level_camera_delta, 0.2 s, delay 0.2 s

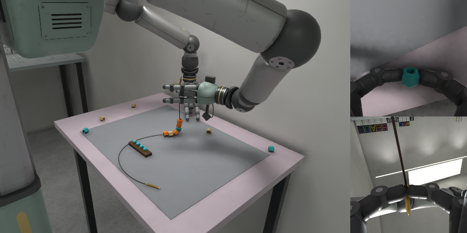R 18 292 854, -87 0 50, -50 -1 -87, 0, tips 0 -12 129, 23 87 141, 0 5 130, -23 82 144. L 71 489 1075, 1 100 -9, -13 9 99, 15, tips 0 19 127, 23 -98 133, 0 -14 129, -23 -97 134. Base. Camera 487, 1 43 90, 100 -2 0

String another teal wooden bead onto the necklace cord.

R500500500t500505497i500502498m500492496r500500500 L499489499500500500486t500496499i500510507m500507498r500508506 B500500500
